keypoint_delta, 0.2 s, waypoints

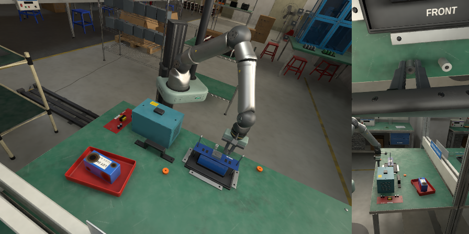R 385 643 566, 0 100 0, -90 0 44, 15. Base. Camera 662, 11 63 77, 98 -17 0

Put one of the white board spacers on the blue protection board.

R500492500487500506513500494
